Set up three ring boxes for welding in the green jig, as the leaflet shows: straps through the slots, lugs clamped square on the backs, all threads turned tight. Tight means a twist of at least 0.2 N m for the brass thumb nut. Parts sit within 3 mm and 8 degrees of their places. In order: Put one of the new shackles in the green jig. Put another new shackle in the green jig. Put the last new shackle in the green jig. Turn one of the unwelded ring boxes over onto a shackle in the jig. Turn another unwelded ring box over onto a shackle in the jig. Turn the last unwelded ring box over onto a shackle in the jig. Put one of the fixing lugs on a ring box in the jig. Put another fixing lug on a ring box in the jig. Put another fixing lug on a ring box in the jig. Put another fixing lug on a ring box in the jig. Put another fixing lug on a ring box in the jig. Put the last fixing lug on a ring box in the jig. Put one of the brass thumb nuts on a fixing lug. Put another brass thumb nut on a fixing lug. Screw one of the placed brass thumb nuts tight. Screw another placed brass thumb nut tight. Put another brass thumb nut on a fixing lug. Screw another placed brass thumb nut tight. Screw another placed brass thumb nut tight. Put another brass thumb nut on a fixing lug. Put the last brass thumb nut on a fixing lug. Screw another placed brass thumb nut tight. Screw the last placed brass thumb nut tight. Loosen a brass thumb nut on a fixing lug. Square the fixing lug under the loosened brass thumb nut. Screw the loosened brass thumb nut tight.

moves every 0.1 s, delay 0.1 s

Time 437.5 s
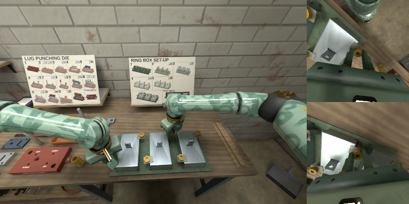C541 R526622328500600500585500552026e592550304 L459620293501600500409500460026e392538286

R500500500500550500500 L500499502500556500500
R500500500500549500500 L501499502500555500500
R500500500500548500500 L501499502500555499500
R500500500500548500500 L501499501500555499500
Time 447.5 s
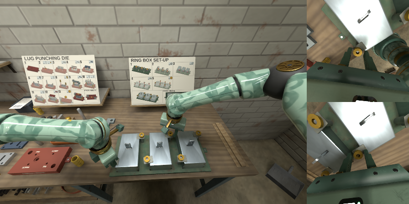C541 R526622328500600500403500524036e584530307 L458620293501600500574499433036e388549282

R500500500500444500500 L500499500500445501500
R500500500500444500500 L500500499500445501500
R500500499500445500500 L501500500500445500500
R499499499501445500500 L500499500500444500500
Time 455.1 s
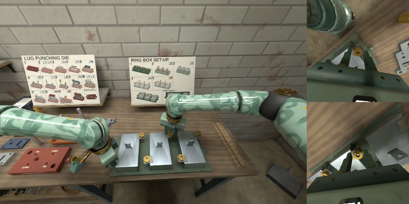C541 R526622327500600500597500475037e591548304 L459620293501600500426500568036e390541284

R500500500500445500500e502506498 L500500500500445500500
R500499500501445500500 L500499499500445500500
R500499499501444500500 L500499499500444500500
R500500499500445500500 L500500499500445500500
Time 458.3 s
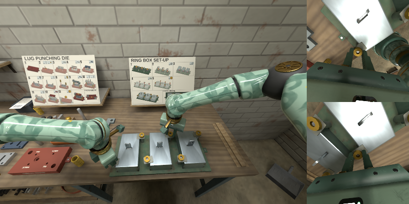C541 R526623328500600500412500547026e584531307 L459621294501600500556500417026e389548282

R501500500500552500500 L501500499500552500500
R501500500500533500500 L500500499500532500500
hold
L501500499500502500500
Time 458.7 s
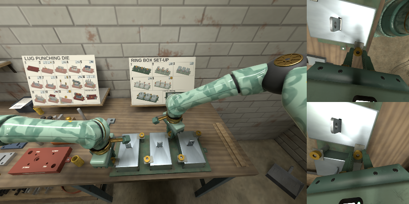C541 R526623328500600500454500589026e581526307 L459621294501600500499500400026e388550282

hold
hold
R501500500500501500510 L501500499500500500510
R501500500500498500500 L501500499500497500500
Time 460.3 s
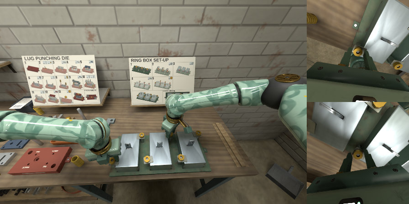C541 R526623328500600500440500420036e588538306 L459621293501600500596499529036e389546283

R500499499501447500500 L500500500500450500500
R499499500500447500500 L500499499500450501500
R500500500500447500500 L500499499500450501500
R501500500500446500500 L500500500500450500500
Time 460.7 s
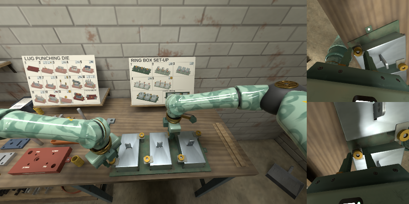C541 R526623328500600500515500401036e590543305 L459621293500600500550500586036e390544284

R500500499500446500500 L500500500500450500500
R499499499501447500500 L500499499500450500500
R500499500501447500500 L500499499500451500500
R500500500500446500500 L500500500500450500500
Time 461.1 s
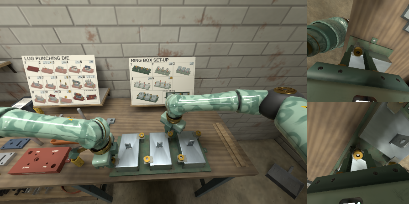C541 R526623328500600500582500443036e591547304 L459621293501600500478500597036e390543284

R500500500500447500500e501506499 L500500500500450500500
R500500499500447500500 L500500500500450500500
R500499499501447500500 L500499499500451500500
R500500499501447500500 L500499499500451501500
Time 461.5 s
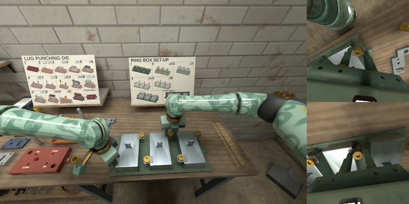C541 R526623328500600500598500519036e592550304 L458621293501600500417501556036e390541284

R500500500500446500500 L500499500500450501500
R500500500500446500500 L500500500500450500500
R500500500500447500500 L500500500500451500500
R500499500501451500464 L500500500500454500464
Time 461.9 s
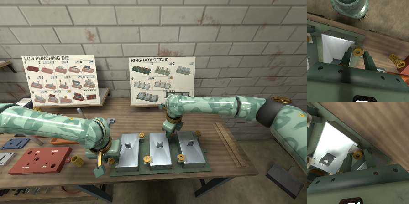C541 R526623328500600500553500584036e592554303 L458621293501600500401500485036e391539285

R500499499500469500500 L500499500501470500500
R500500499500487500500 L500499499501488500500
hold
hold
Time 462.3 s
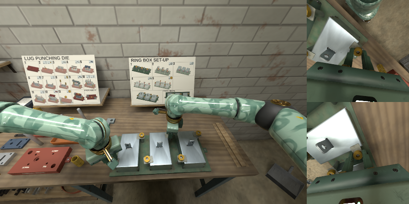C541 R526623328500600500517500599026e592557302 L458621293500600500413500450024e392538286

R501500500
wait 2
R501500500500523500500 L500500499500521500500
R501500500500546500500 L500500499500541500500
R501500500500555500500 L500500499499549500500
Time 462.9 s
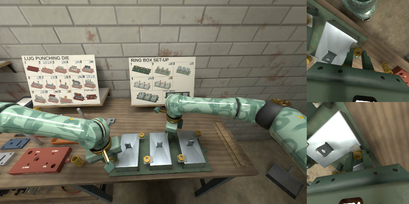C541 R526623328500600500539500592026e592556302 L458621293501600500405501469024e391539285

R501500500500556500500e499488503 L500500499499550500500
R501500499500556500500 L500500499500550500500
R500500499500556500500 L500500499500550500500
R500500499500556500500 L500500499500550500500
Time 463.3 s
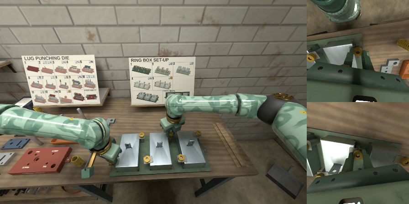C541 R526623328500600500594500534026e592552303 L459621293501600500409501542024e391540285

R500500499500556500500 L500500499500550500500
R500500499500555501500 L500500499500550500500
R500500499500555501500 L500500499500550500500
R500500499500555501500 L500500499500549500500
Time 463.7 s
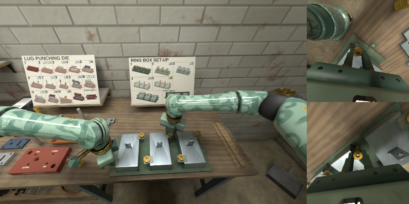C541 R526623328500600500588500452026e591548304 L459621293501600500463500593024e390542284

R500500499500555501500 L500500499500549500500
R500500499500555500500e497488502 L500500499500550500500
R499500500500554500500 L500500499500549500500
R499500500500556501500 L500500499500550500500
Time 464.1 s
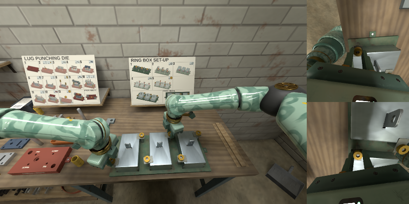C541 R526623328500600500525500403026e590544305 L458621293501600500535499594024e390544284

R499500500500556501500 L500500499500550500500
R500500500500555500500 L500500499500550500500
R500500500500555500500 L500500499500550500500
R500500500500555500500 L500500499500550500500
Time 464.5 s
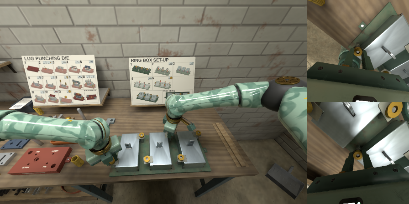C541 R526623328500600500445500416026e589540306 L458621293501600500590499544024e389545283

R500500501500555500500 L500500499500549500500
R500500501500556501500e493488502 L500500499500550500500
R500500501500555501500 L500500499499550500500
R500500501500555500500 L501500499499550500500
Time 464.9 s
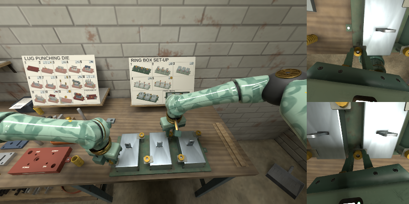C541 R526623328500600500401500484026e586535306 L458621293501600500596499472024e389547283

R500500499500489500500 L500500500500489500500
hold
R500499498500484500500
L500500500501499500500
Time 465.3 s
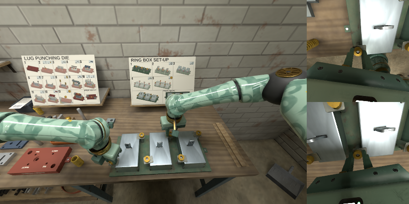C541 R526623328500600500401500485025e586534306 L458621293501600500596499471024e389547282

hold
R500500498500501500500
R500500498500507500500
R500500499500511500500
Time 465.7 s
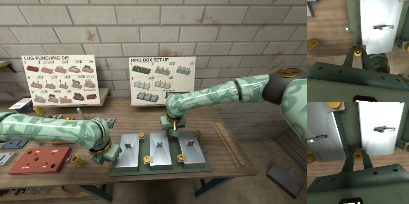C541 R526623328500600501401500487025e586534306 L458621293501600500596499472024e389547282

R500500499499507500500
hold
R500499499500500500500
hold
hold
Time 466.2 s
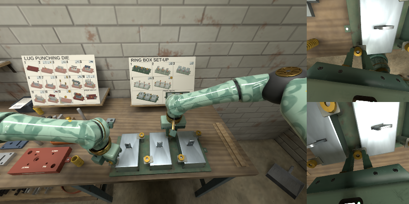C541 R526623327500600500400500495024e586534306 L458621293501600500596499472024e389547282

R500499499500507500500
R500499499500512500500
R500499499500509500500
R500499499500504500500
hold
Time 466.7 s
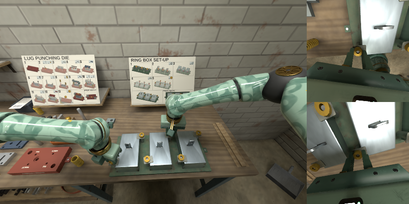C541 R526623327500600500400500507024e585533306 L458621293501600500596499472024e389547282

hold
R500499499500507500500
R500499499500512500500
R500499500500509500500
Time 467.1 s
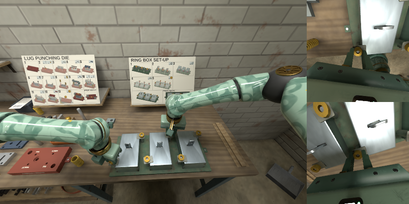C541 R526623327500600500401500511024e585533306 L458621293501600500596499472024e389547282

R500499500500504500500
hold
hold
R501499500500504500500
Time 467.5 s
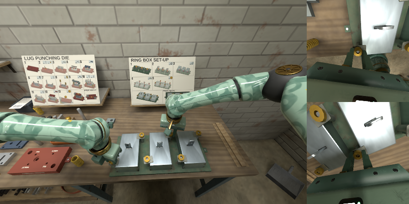C541 R526623327500600500402500519024e585533307 L458621293501600500596499472024e389547282

R501499500500508500500
hold
R500499500500503500500
hold
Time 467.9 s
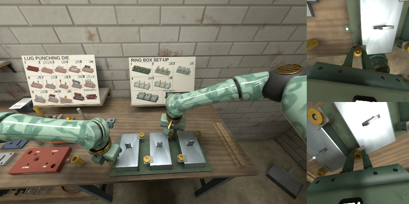C541 R526623327500600500403500525024e585532307 L458621293501600500596499472024e389547282

hold
L500500500500518500500
L500500500500536500500
L500500500500543500500
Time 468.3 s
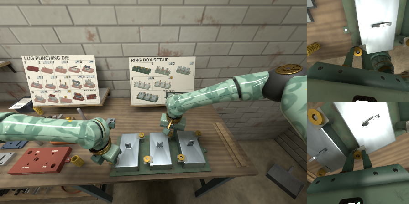C541 R526623327500600500403500526024e585532307 L458621293501600500590499456024e389547282

R500500500500500500500 L500500499500488500500
hold
hold
hold
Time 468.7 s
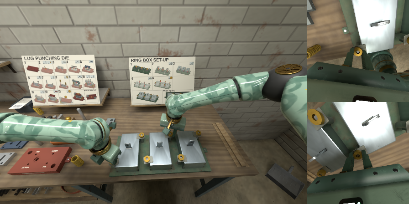C541 R526623328500600500403500526024e585532307 L458621293501600500591499458024e388548282

hold
L500500500500506500500
L500500500500512500500
L500500500500510500500
hold
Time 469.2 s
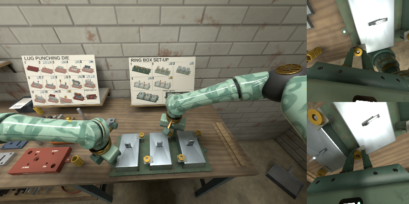C541 R526623328500600500403500526024e585532307 L458621293501600500587499451024e388548282

L500500500500503500500
hold
hold
R500500500500500500516 L500500500500502500516
hold
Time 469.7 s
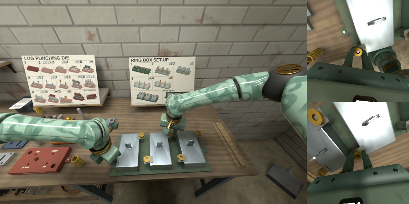C541 R526623328500600500403500526030e585532307 L458621293501600500586499449027e388548282

hold
R500499499 L500499499
R500497499 L500497499
R500487499 L500488499
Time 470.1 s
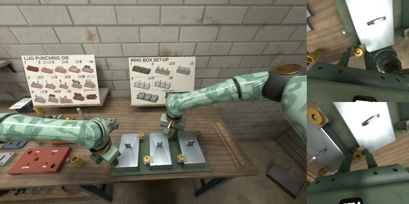C541 R526623327500600500403500526040e585532307 L458621293501600500586499448040e388548282

R501475500 L499476500
R507462500 L493464500
R514455500 L484457499
R526455500 L473457497
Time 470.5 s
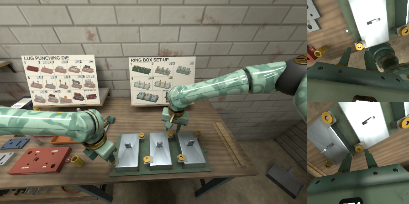C541 R528610328500600500403500526040e587526305 L456609293501600501585500448040e386542281

R536460501 L465462497
R541463502 L462464498499500499500
R539466502 L464467497
R532472502 L470473498
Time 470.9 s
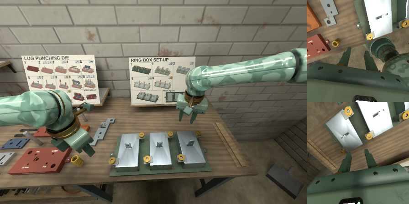C541 R543593328499600500403499526040e601516296 L441593293502600501585499448040e375533266

R522480501 L479481498
R512491500 L489490500
R504497500
L499500500
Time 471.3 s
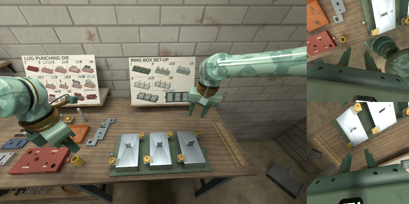C541 R551586329499600500403499526040e609513290 L433586292501600500585499448040e370531256

hold
L502499499500500500503
L513496501
R501500500 L526492503
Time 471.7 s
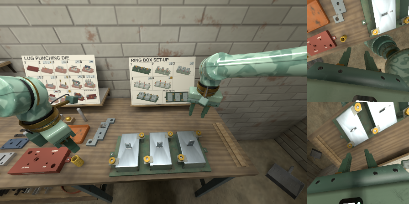C541 R551586329500600500403500526040e609513290 L434586292501600500585499448043e370531256

L541490504500497500500
L552491504500492500500e535478547
L554502504500479501500e542478548
L552516504500467501500e546484545
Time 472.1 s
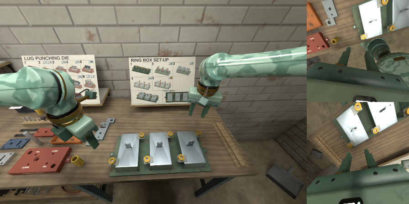C541 R551586329500600500403500526040e609513290 L453583294500600500590500456043e380524272

L549526503501465500500e546495540
L547531502501469500500
L545536500501480500500
L543539500
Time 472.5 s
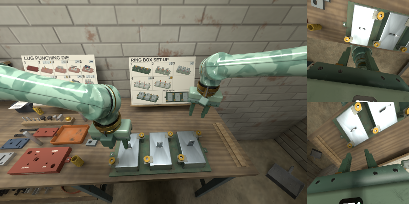C541 R551586329500600500403500526040e609513289 L474594295499600500600501502043e402520290

L542540500
L540538500
L532530499
L523522499
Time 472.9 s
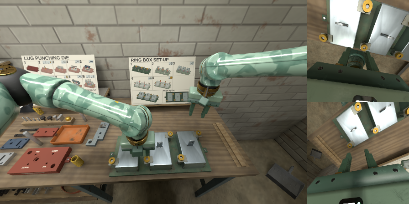C541 R551586329500600500403500526040e609513289 L492610294499600500600501505043e422531301

L511511500
L503504500
hold
hold
